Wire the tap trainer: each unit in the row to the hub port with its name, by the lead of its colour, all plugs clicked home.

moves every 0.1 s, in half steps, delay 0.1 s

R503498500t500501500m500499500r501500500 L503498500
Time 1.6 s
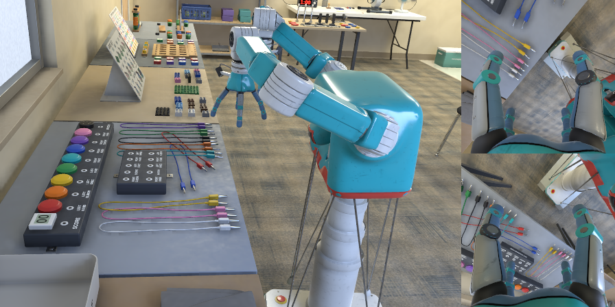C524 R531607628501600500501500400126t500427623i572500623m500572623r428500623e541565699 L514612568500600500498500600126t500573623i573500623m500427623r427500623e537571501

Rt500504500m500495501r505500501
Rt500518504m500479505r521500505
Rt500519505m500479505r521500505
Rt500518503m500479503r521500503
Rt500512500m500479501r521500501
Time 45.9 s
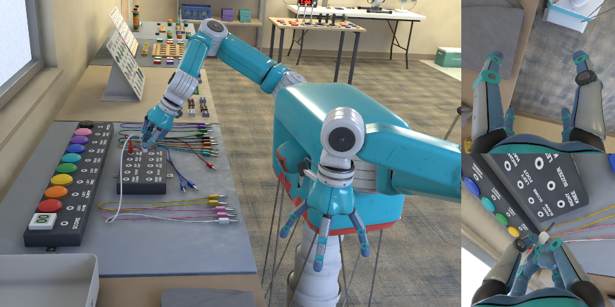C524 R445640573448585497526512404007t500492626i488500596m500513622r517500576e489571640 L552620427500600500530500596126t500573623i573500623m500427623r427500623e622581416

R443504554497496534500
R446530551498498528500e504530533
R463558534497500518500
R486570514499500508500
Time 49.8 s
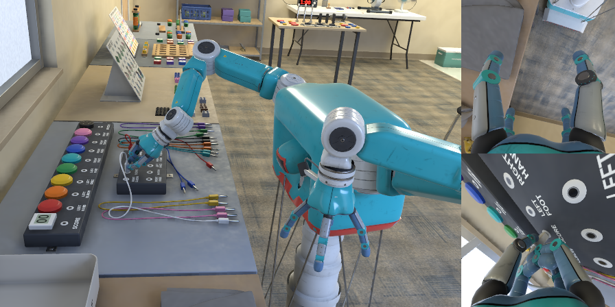C524 R432665584429570493525515404007t500492626i488500596m500512622r517500576e486590648 L552620427500600500530500596126t500573623i573500623m500427623r427500623e622582416

R500514503
R500516503
R500518503500500497500e495506491
R500522503
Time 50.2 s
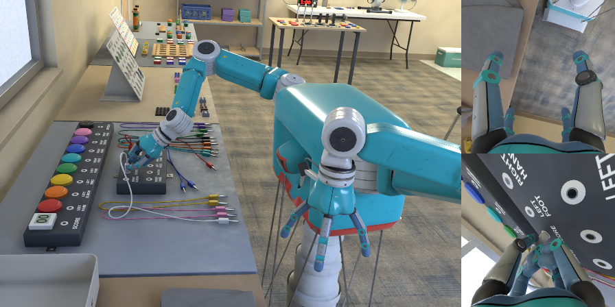C524 R432665584429570493525515404007t500492626i488500596m500512621r517500576e486590648 L552620427500600500530500596126t500573623i573500623m500427623r427500623e622582416

R500524503
R500526503
R500522503
R500514503
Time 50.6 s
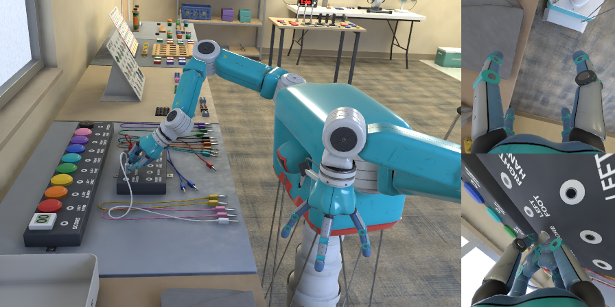C524 R432666584429570492525515404007t500491627i488500596m500512621r517500576e486590647 L553620427500600500530500595126t500573623i573500623m500427623r427500623e622582416

R501504504
R500504503
R500504503
hold
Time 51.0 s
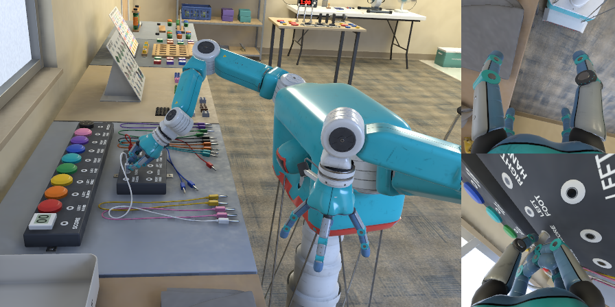C524 R432665584430571493525515404007t500492626i488500596m500512621r517500576e486590648 L552620427500600500530500596126t500573623i573500623m500427623r427500623e622582416

hold
Rt500485504m500506500
Rt500484501m500509500
Rt500484501m500510501
Rt500484500m500510502
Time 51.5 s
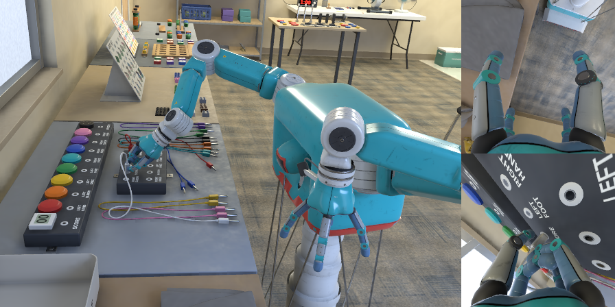C524 R432666584430571493525515404023t500480628i488500596m500517621r517500576e486590648 L552620427500600500530500596126t500573623i573500623m500427623r427500623e622582416

Rt500486499m500500502
Rt500494498m500495501
Rt500501498m500493500
Rt500506497
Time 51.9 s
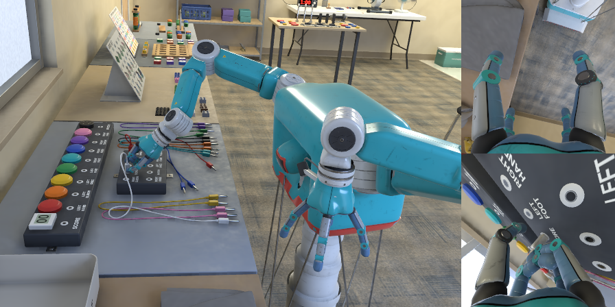C524 R432666584430571493525515404038t500467627i488500596m500519623r517500576e486590648 L552620427500600500530500596126t500573623i573500623m500427623r427500623e622582416

Rt500507497m500497500
Rt500507497
Rt500505497
Rt500502499m500498500
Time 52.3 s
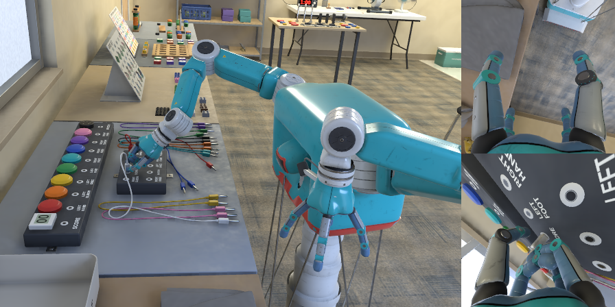C524 R432666584430571493525515404027t500476623i488500596m500516623r517500576e486590648 L552620427500600500530500595126t500573623i573500623m500427623r427500623e622582416

R506494500m500497499
R527472498t500499501m500496499
R553446494m500496499
R564426493500500497500t500499500m500499499
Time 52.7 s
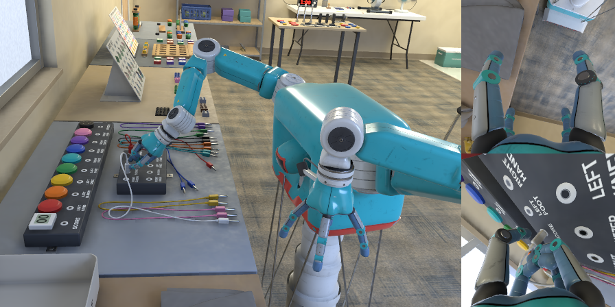C524 R436663584430571493525515404024t500476623i488500596m500514623r517500576e487588648 L552620427500600500530500595126t500573623i573500623m500427623r427500623e622582416

R562418499500500494500m500501500e531442518
R553420523501502486500m500502501
R544434549503502476500m500502501
R531462573504502468500t500501500
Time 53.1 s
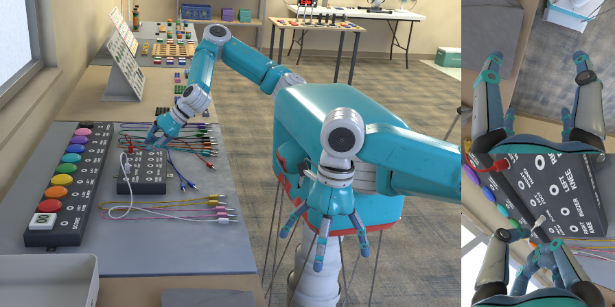C524 R448647587435576494525514404025t500476623i488500596m500514623r517500576e493577654 L552620426500600500530500596126t500573623i573500623m500427623r427500623e622582416

R521492590504504465500
R516508596503506463500
R515512598503504463500
R515514598505504462500
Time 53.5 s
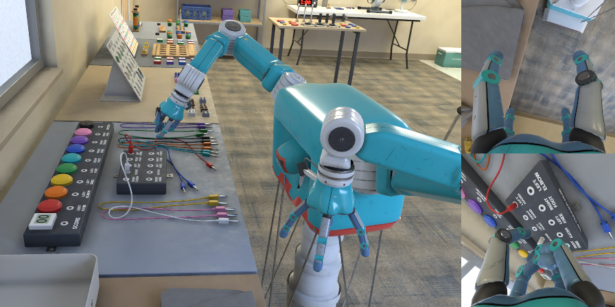C524 R453645606457590498525510404024t500477623i488500596m500515623r517500576e506575667 L552620427500600500530500595126t500573623i573500623m500427623r427500623e622582416

R515514598506504464500
R515514598506504464500e529508525
R515514598503506463500e524506519
R515512595503506463500
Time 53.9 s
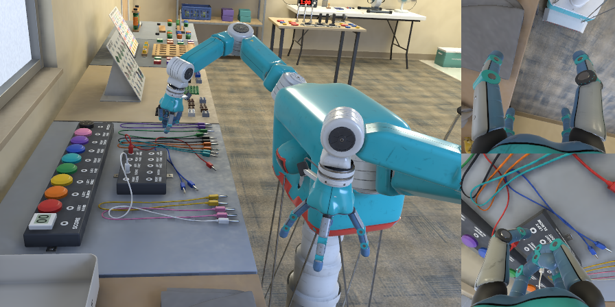C524 R456649627482598503525507403024t500477623i488500596m500515623r517500576e514578676 L552620427500600500530500595126t500573623i573500623m500427623r427500623e622582416

R515512595503506463500
R515514598504506465500
R515514598504506465500
R515514598503506463500
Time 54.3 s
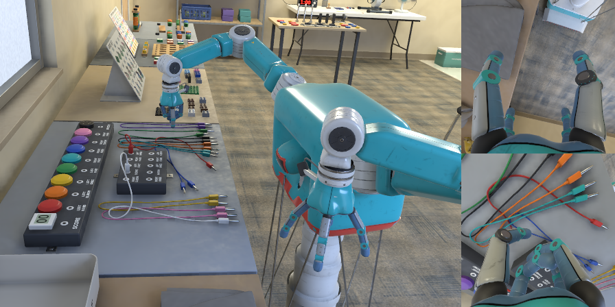C524 R459652648509599506521504402024t500477623i488500596m500515623r517500576e516580678 L552620427500600500530500596126t500573623i573500623m500427623r427500623e622582416

R513514596503506463500
R515516595503506463500e470514486
R515516595504506465500e466514482
R513514596504506465500
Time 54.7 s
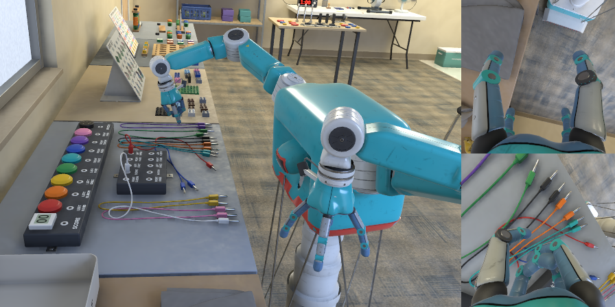C524 R462656669536593507517500401024t500477623i488500596m500515623r517500576e512583677 L552620427500600500530500596126t500573623i573500623m500427623r427500623e622582416

R515516598504506465500
R518522598503506469500
R521528595503504476500
R522536578503502485500
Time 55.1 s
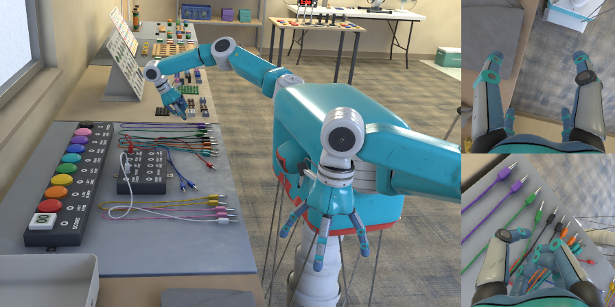C524 R465660690557582507513499401024t500477623i488500596m500515623r517500576e503591672 L552620427500600500530500595126t500573623i573500623m500427623r427500623e622582416

R521540553
R513530528
R506512510
R503502503
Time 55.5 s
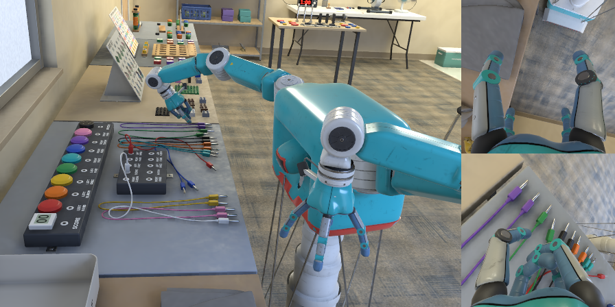C524 R468667699561579507512500401024t500477623i488500596m500515623r517500576e500600670 L552620427500600500530500596126t500573623i573500623m500427623r427500623e622582416

hold
hold
hold
R525508505500502506500
R552520508500502513500e559458545
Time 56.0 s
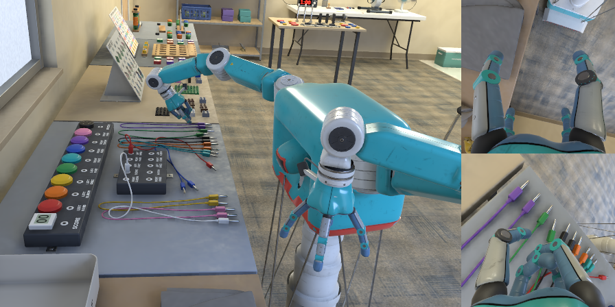C524 R469668700561579508512500401024t500477623i488500596m500515623r517500576e500600671 L552620427500600500530500596126t500573623i573500623m500427623r427500623e622582416

R566524507499502517500
R561524504497502515500
R537522503498502510500
R511518501
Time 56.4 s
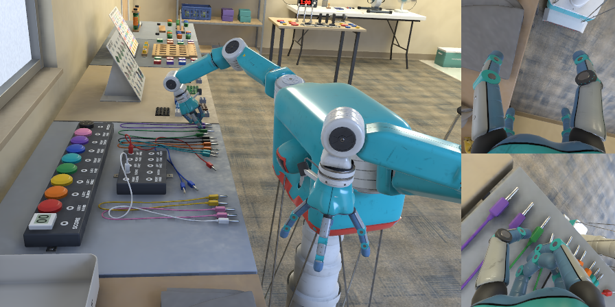C524 R481673701552585506511500401024t500477623i488500596m500515623r517500576e513593681 L552620427500600500530500596126t500573623i573500623m500427623r427500623e622582416

R500514500
R500512503
R501510504
R501508502
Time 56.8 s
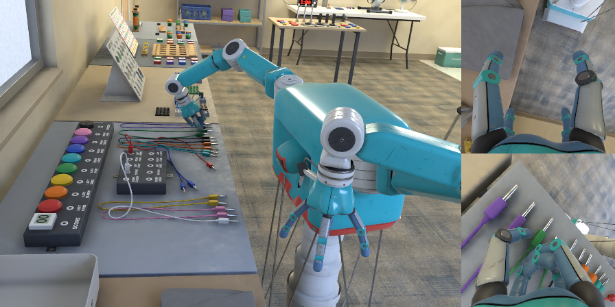C524 R482677702552586505510500401024t500477623i488500596m500515623r517500576e514594681 L552620427500600500530500595126t500573623i573500623m500427623r427500623e622582416

hold
Rt500501499
R500498500t500504495
Rt500503496
Rt500510499m500491499
Rt500512504m500483492
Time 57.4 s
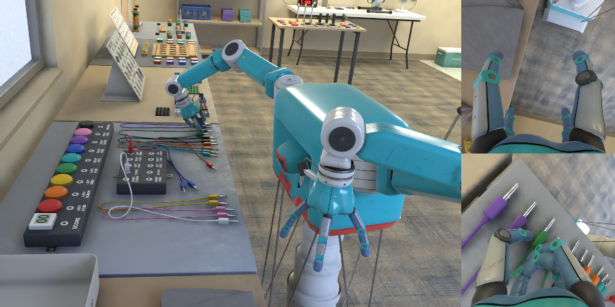C524 R482678702552586505510500401021t500480619i488500596m500515623r517500576e514594681 L552620427500600500530500596126t500573623i573500623m500427623r427500623e622582416

Rt500514502m500483491
Rt500522492m500483489
Rt500528484m500483489
Rm500482488
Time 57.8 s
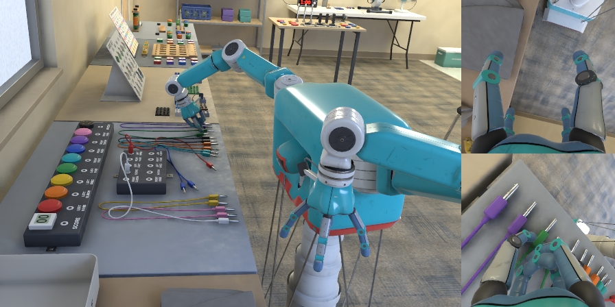C524 R482678702552586505511500401008t500488624i488500596m500509622r517500576e514594681 L552620427500600500530500596126t500573623i573500623m500427623r427500623e622582416

Rt500523486m500477486
Rt500519488m500473483
Rm500472482
hold
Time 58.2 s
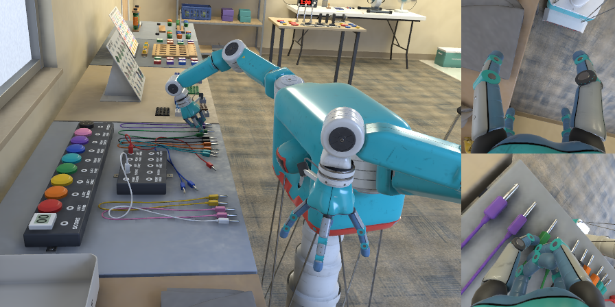C524 R482678702552586505510500401007t500494623i488500596m500515624r517500576e514594681 L552620427500600500530500596126t500573623i573500623m500427623r427500623e622582416

hold
R500468497501500502500
R497434490
R487416469501498510500
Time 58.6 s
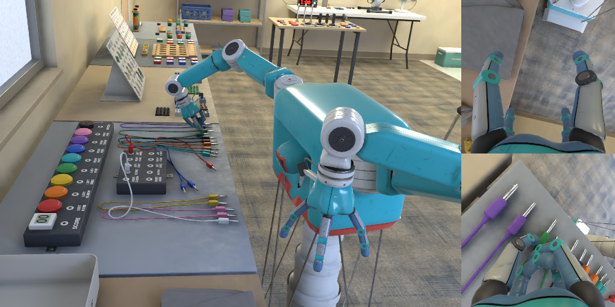C524 R482676702551586505511500401008t500494623i488500596m500515624r517500576e515593681 L552620427500600500530500596126t500573623i573500623m500427623r427500623e622582416

R476422447497498518500
R467440431496496527500
R462460422497496534500
R460470419497496537500
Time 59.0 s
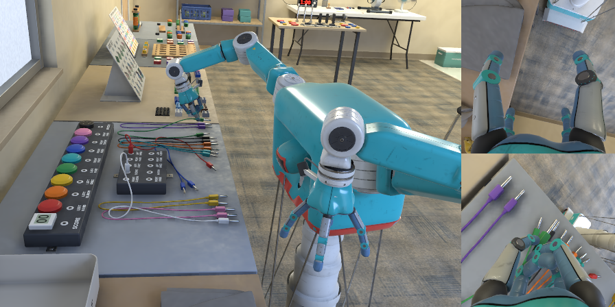C524 R477661691540591505512500401007t500494623i488500596m500515624r517500576e523586684 L552620427500600500530500596126t500573623i573500623m500427623r427500623e622582416

R461474420494496536500
R462476422494496536500
R463476419494496539500
R461476420494496539500
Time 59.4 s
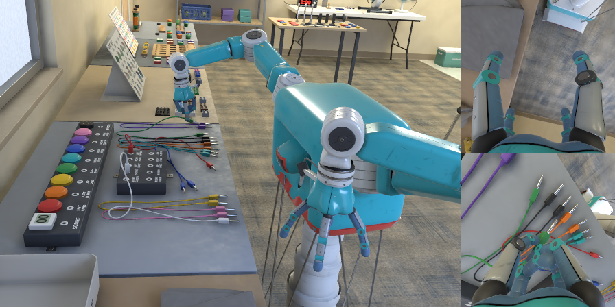C524 R468655674514599502516500401008t500494623i488500596m500515624r517500576e529584686 L552620427500600500530500595126t500573623i573500623m500427623r427500623e622582416

R461476420493496538500
R462476422493496535500
R462476422493496538500
R464476420493496538500
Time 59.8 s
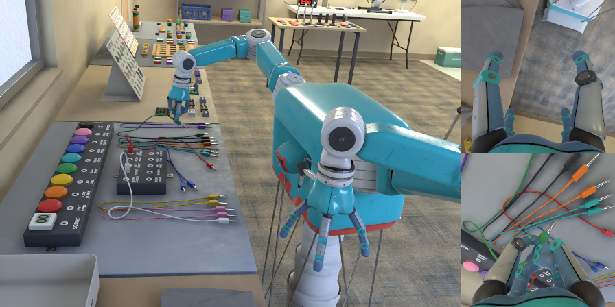C524 R459651656487599497518500402008t500494623i488500596m500515624r517500576e532584687 L552620427500600500530500595126t500573623i573500623m500427623r427500623e622582416

R464476420493496538500
R461478420493494538500
R461478420491494536500
R462478422491496536500e471490485
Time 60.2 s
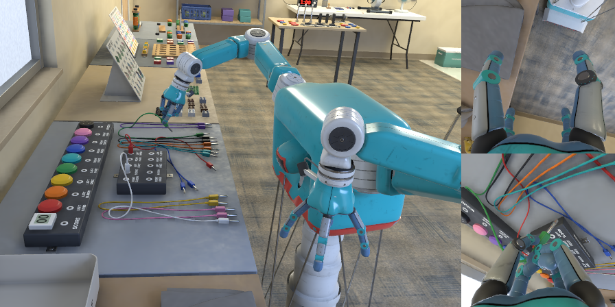C524 R451646638460591491522500402008t500494623i488500596m500515624r517500576e529583686 L552620427500600500530500596126t500573623i573500623m500427623r427500623e622582416

R461478420491496536500
R460478421491496539500
R460480421490496537500
R460478421490496537500
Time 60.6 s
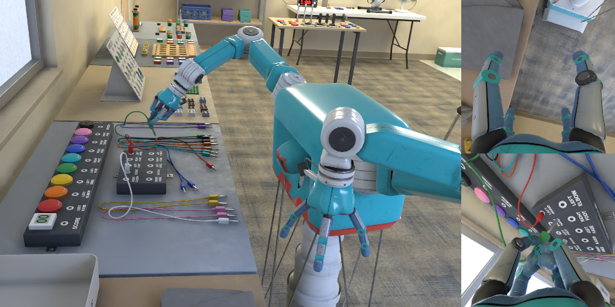C524 R442642621438577483525499403007t500494623i488500596m500515624r517500576e522581682 L552620427500600500530500596126t500573623i573500623m500427623r427500623e622582416

R460482419491496536500
R460504419490496532500
R462530427492496525500
R474556454495498515500
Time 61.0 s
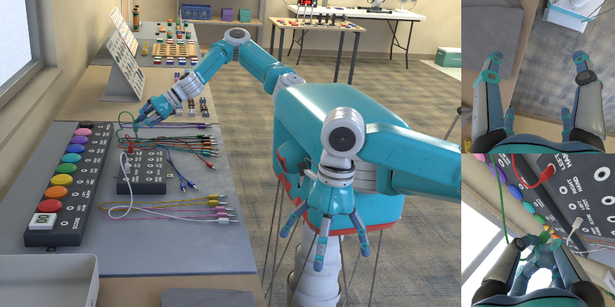C524 R434640603422558476529499404008t500494623i488500596m500515624r517500576e510584675 L552620427500600500530500596126t500573623i573500623m500427623r427500623e622582416

R490570482498500507500e463540481
R504554502e484526493
R511528509
R509512508
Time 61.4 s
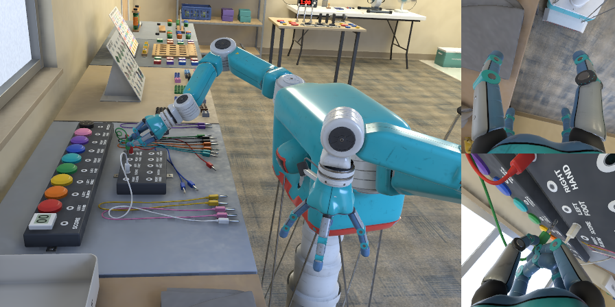C524 R431652597418552474530499405008t500494623i488500596m500515624r517500576e501591670 L552620427500600500530500596126t500573623i573500623m500427623r427500623e622582416

R505504506
R503502503
hold
hold
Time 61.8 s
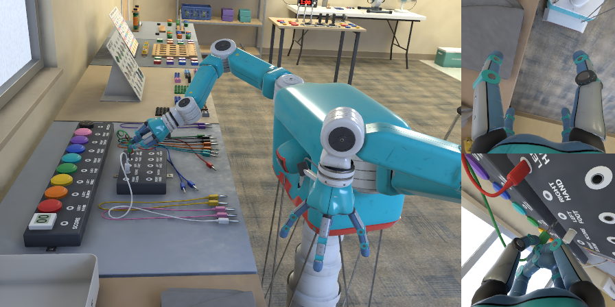C524 R432654598418552474530499404007t500494623i488500596m500515624r517500576e502592671 L552620427500600500530500596126t500573623i573500623m500427623r427500623e622582416

hold
R502506496500500503500
R501514492
R498516491
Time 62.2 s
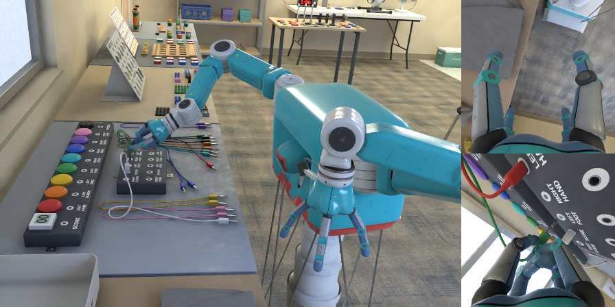C524 R432656598418551474530499404008t500494623i488500596m500515624r517500576e501593671 L552620427500600500530500596126t500573623i573500623m500427623r427500623e622582416

R495512491
R495508494
R496506495
R499508498
